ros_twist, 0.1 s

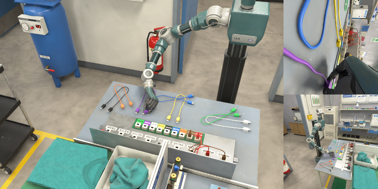R 506 -458 813, 74 -26 -62, 34 94 1, 6, tips 15 31 125, 16 59 126, 7 44 67, -10 42 59, -22 41 54. Base. Camera 1566 -58 2003, -68 -27 -68, -33 94 -5

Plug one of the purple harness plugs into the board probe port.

twist: {linear: {x: 0.017, y: 0.004, z: 0.063}, angular: {x: 0.30, y: 0.26, z: -0.35}}
gripper: {position: 0.000}
thumb: {thumb_x: 0.000, thumb_y: 0.000, thumb_z: 0.000}
index: {index_x: 0.000, index_y: 0.000, index_z: 0.000}
middle: {middle_x: 0.000, middle_y: 0.000, middle_z: 0.000}
ring: {ring_x: 0.000, ring_y: 0.000, ring_z: 0.000}
little: {little_x: 0.000, little_y: 0.000, little_z: 0.000}
cmd_vel: {linear: {x: 0.000, y: 0.000}, angular: {z: 0.00}}
